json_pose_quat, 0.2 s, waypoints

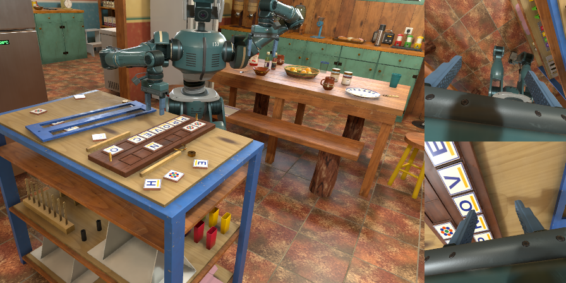R 505 -263 97, 1 0 -100, -73 -68 -1, 66. L 349 228 310, 0 0 -100, 0 -100 0, 110. Base. Camera 1742 -310 557, -88 21 -43, 20 98 7
{"right": {"position": [0.505, -0.263, 0.097], "rotation": [0.003, -0.916, 0.401, -0.004], "gripper": 0.066}, "left": {"position": [0.349, 0.228, 0.310], "rotation": [0.001, 1.000, 0.000, 0.000], "gripper": 0.110}, "base": [0.000, 0.000, 0.000]}

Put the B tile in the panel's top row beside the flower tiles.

{"right": {"position": [0.459, -0.305, 0.097], "rotation": [0.002, -0.924, 0.383, 0.001]}}
